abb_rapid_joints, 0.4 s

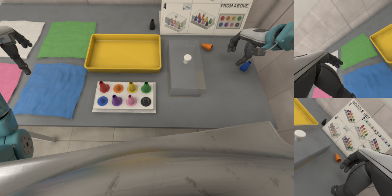R joints 6 86 -17 124 50 -50 49, 426 -389 129, 0 1 -100, 100 -1 0, 49, tips 15 15 124, 21 79 126, 4 79 125. L joints 29 19 6 122 14 -109 12, 481 330 182, 0 0 -100, -98 -19 0, 96, tips 15 12 123, 21 -106 124, 4 -106 125. Torso joints 334. Base. Head -9 66. Camera 118 -9 547, 40 -6 -91, -15 -99 0
T_ROB_R: MoveAbsJ [6.0,86.4,-16.7,124.2,50.0,-50.3,49.1], vmax, fine, tool0;
T_ROB_R: g_MoveTo 49.3;
T_ROB_R: Set_thumb [14.7,15.0,124.2];
T_ROB_R: Set_index [21.4,79.2,125.5];
T_ROB_R: Set_middle [4.0,79.4,125.3];
T_ROB_L: MoveAbsJ [29.3,19.0,6.0,122.1,14.3,-109.4,11.9], vmax, fine, tool0;
T_ROB_L: g_MoveTo 96.0;
T_ROB_L: Set_thumb [15.2,12.0,123.1];
T_ROB_L: Set_index [21.2,-105.7,124.2];
T_ROB_L: Set_middle [4.1,-106.2,125.3];
Set_torso [334.2];
Set_base [0.0,0.0,0.0];
Set_head [-8.6,65.8];

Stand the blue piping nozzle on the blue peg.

T_ROB_R: MoveAbsJ [1.3,94.5,-20.0,111.3,55.2,-35.6,48.7], vmax, fine, tool0;
T_ROB_R: Set_thumb [14.8,14.8,124.2];
T_ROB_R: Set_index [21.3,79.4,125.5];
T_ROB_R: Set_middle [4.0,78.6,125.3];
T_ROB_L: MoveAbsJ [29.3,19.0,5.9,122.2,14.2,-109.5,12.0], vmax, fine, tool0;
